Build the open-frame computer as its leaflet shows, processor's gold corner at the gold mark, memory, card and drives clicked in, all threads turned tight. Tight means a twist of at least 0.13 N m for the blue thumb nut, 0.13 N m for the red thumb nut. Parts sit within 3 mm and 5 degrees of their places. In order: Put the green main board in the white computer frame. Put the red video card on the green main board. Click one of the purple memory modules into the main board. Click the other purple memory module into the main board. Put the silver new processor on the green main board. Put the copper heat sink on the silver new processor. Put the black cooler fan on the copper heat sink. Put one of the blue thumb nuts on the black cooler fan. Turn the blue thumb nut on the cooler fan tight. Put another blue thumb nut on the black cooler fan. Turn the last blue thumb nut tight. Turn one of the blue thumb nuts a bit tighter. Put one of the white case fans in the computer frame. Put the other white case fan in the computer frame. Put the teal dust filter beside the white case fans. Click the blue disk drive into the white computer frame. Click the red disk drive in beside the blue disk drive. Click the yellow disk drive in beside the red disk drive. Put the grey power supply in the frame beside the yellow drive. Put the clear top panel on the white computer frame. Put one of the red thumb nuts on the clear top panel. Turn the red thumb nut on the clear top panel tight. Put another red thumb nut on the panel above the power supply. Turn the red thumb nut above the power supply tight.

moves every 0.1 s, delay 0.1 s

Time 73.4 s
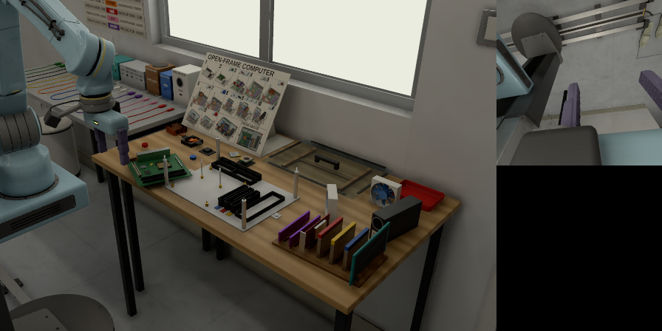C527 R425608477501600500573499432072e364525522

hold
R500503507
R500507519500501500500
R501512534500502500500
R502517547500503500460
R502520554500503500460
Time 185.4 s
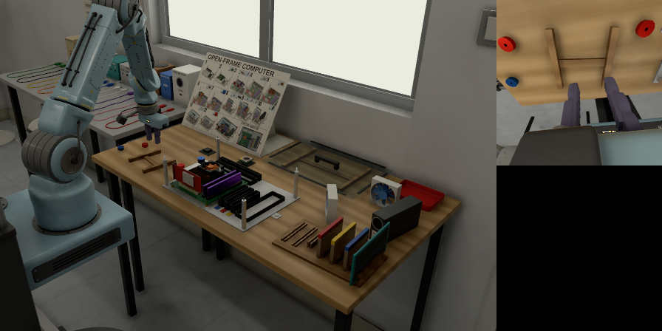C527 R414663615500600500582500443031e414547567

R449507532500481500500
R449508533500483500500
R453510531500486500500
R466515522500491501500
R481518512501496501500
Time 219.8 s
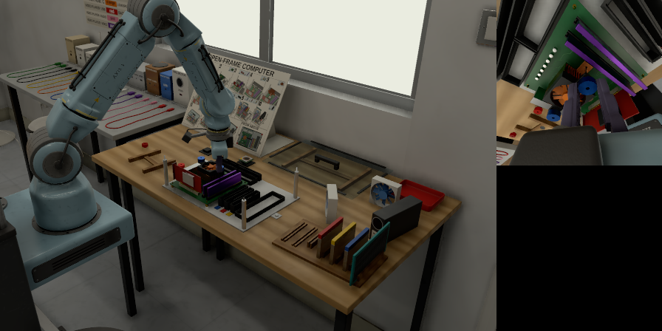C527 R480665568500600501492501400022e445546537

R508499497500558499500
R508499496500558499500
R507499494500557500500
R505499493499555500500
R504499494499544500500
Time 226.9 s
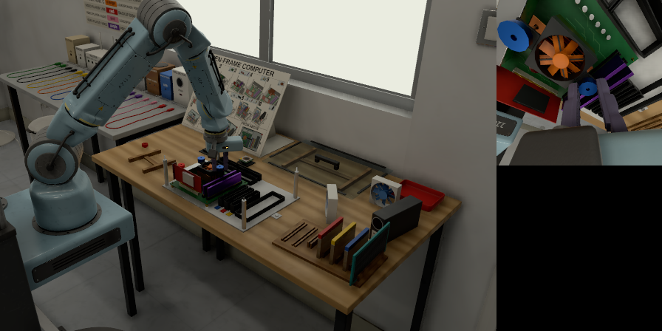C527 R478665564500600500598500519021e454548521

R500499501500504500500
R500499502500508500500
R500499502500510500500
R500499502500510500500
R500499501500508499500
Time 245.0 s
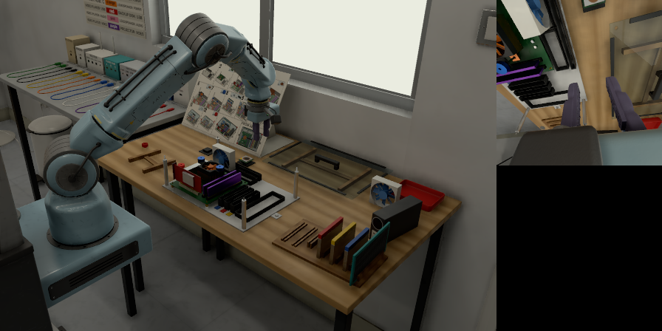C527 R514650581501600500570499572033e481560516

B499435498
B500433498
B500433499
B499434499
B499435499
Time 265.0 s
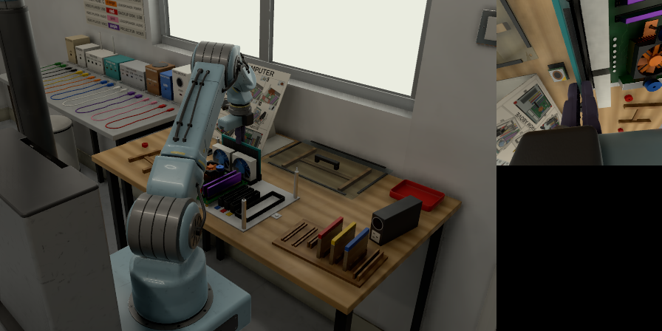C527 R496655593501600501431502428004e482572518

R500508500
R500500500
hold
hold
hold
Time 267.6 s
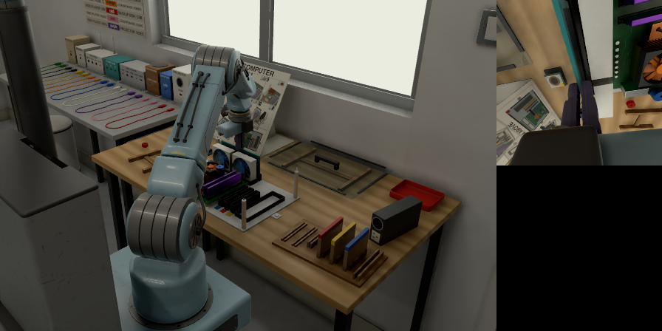C527 R495661592501600501431501428004e482575519

hold
R499500500
hold
R500499501
R501498501
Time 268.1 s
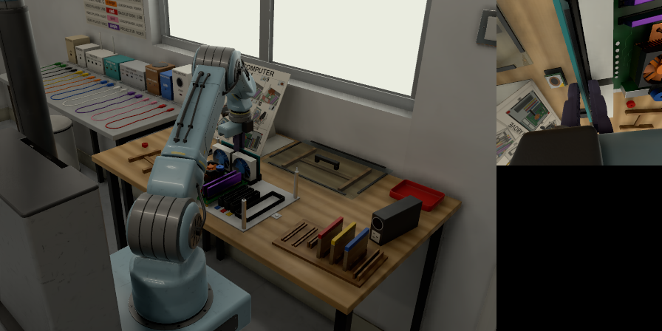C527 R496661592501600501431501428012e482575519

R501490500
R503482497
R510480484500496500500
R519483469500492500500
R526490457500487500500
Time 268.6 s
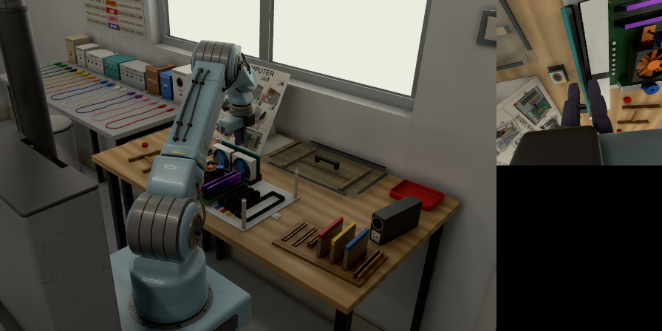C527 R499654588501600501434501425012e485566513

R529498451500484500505
R531502450499481500500
R531501449499479500500e527477467
R531501449499478500500
R531502448499476501500
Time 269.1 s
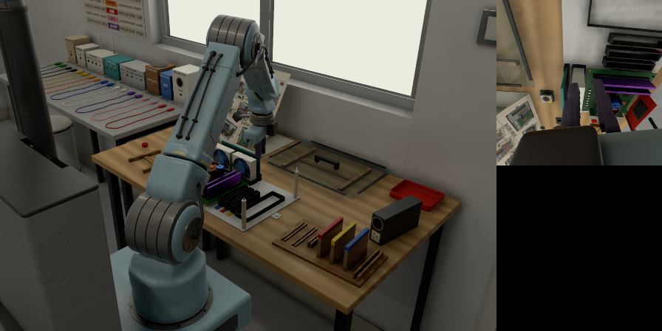C527 R515652561501600501463501407017e498552496

R530502449499475501500
R531502450500475500500
R530502450500475500500
R531502448499474500500
R531502449499474500500
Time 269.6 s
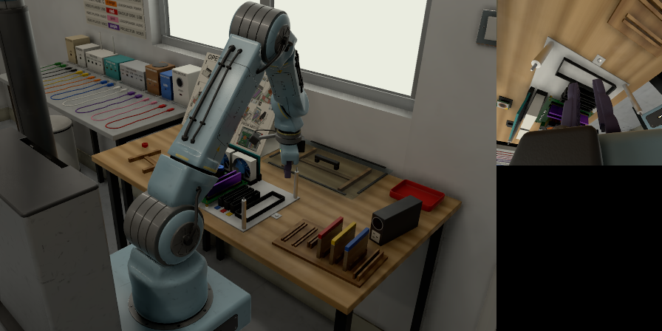C527 R532654533500600501510501400017e510545477

R531502449499474500500e522494463
R531501449500475500500
R531502449500477500500
R530502449500478500500
R531502449500479500500
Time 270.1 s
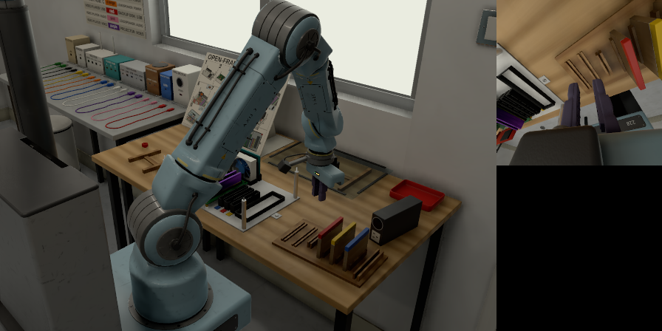C527 R549655505500600501554500416017e520542457

R530502451500482500500
R527502455499485500500
R522502464499489500500
R515502475500494500500
R508503486500497500500
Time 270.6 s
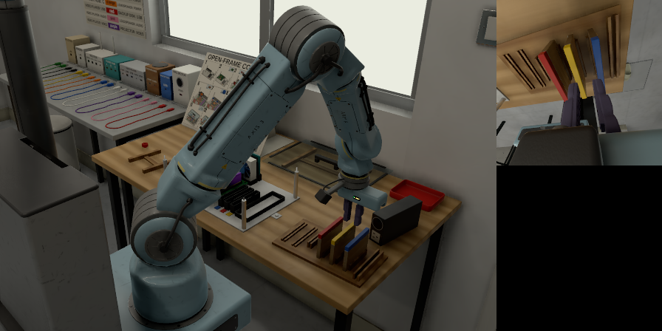C527 R563656482500600500575500434017e526543442

R503503494
R501502499
hold
hold
R501508500e505505499
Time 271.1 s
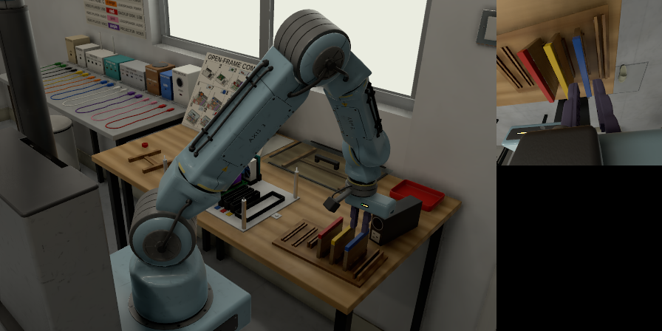C527 R564657479500600500576500435017e527544442

R501515500e510509501
R500517501
R500514501500499499500
R501511499
R502508498500500500500
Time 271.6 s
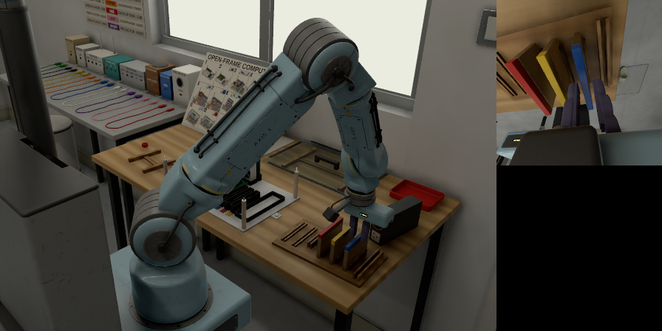C527 R565664479501600500576499436017e531548443

R501504499
hold
R500500500
R500500500500500500483
hold
hold
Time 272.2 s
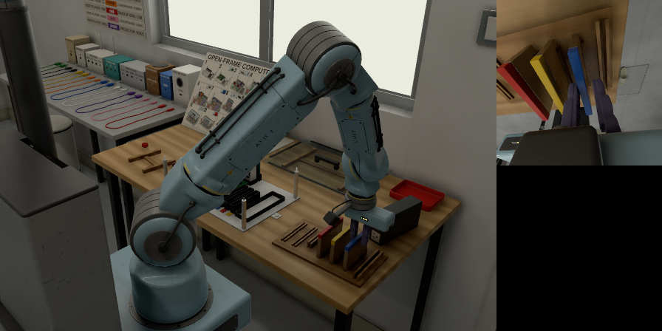C527 R565665479501600500576500435012e532548443

hold
hold
hold
hold
hold
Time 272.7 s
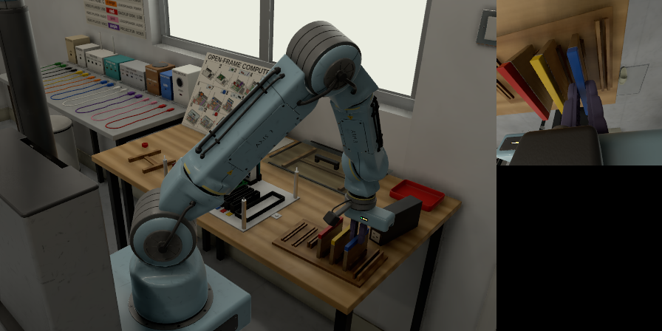C527 R565665479501600500576500435008e532548443

R500491500
R500482500
R500473500
R500468500
R500464500
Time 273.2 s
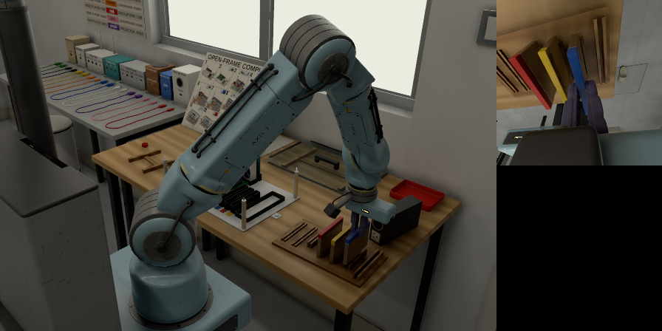C527 R565657479501600500576499435008e526543440

R499464501
R494468506
R487474512
R474487525
R462500536500501500500
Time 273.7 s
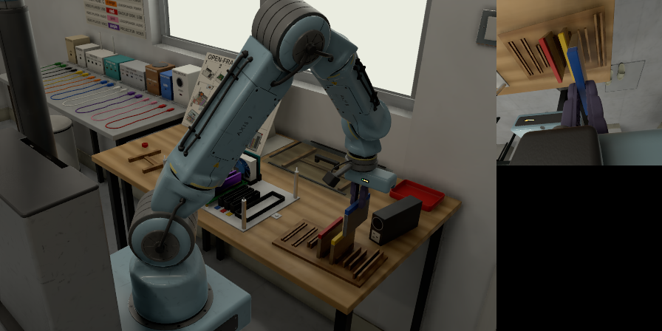C527 R561640483501600500576499435008e515536441

R456507542e491498523
R456509541500501500500e494501524
R456510542
R456510542500501501500
R456510541
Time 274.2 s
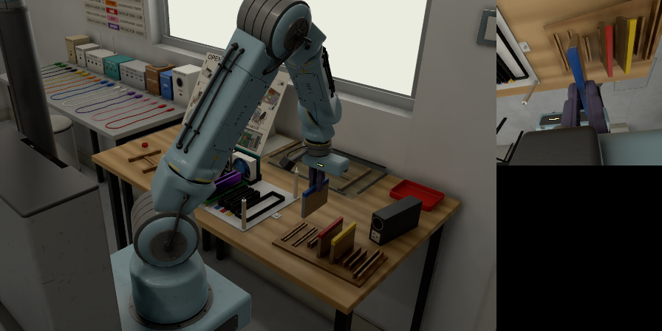C527 R537644506501600500575499434008e511536455

R456510541501501500500
R456509542501501500500
R457510542500502500500
R456510543
R456510542e489513535
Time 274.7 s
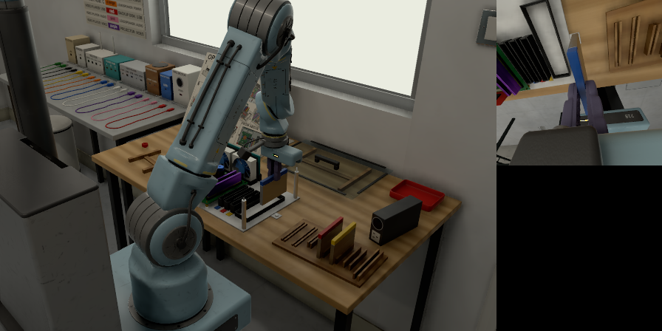C527 R513650529500600500573500432008e504540475

R458509540501501500500
R460510539
R467510531
R478511520
R489509510
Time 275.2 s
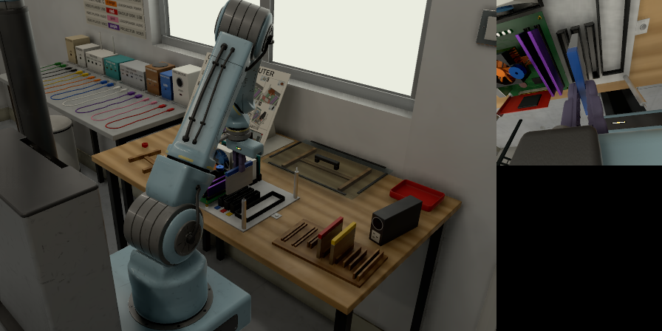C527 R492655548500600501573500431008e497547491

R496506504
R500502501
hold
hold
R500500500
R500502500
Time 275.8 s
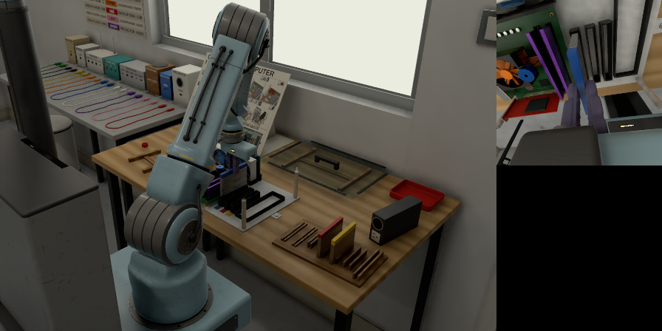C527 R491658550500600501573501431008e497549492

R500505500
R500506500
R500505500
R500505500
R500506500
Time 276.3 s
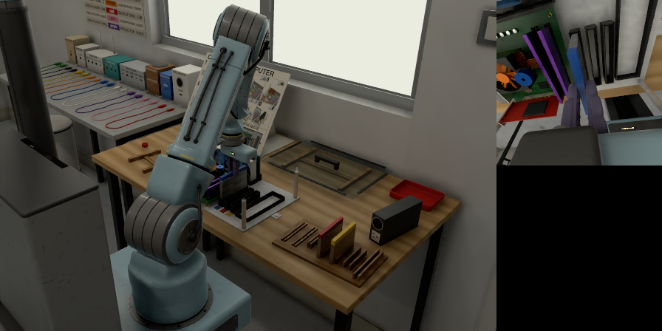C527 R490661550500600501573501431008e497550494

R500506500
R500505500
R500505500
R500505500
R500506500
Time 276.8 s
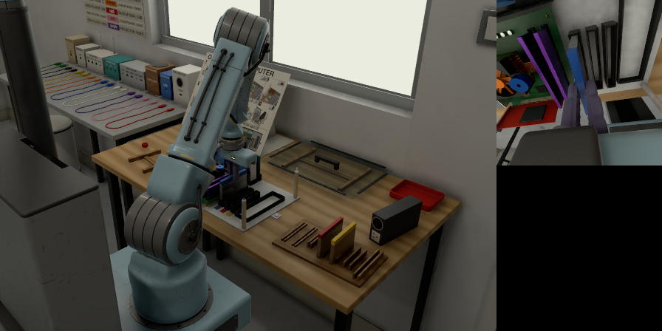C527 R490664550500600501573501431008e497552496

R500506500
R500505500
R500505500
R500505500
R500508500
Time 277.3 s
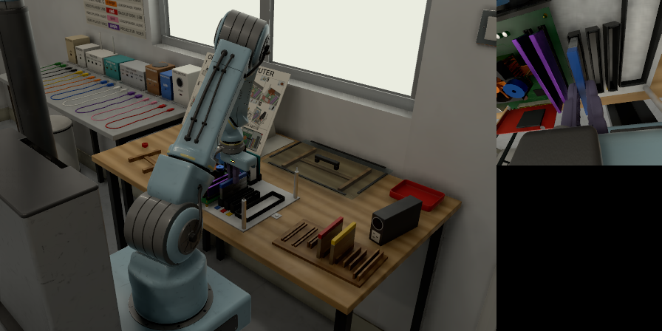C527 R490666550500600501573501431008e498553497

R500509500
R500512500
R500514500
R501516500
R501518500
R500501501
hold
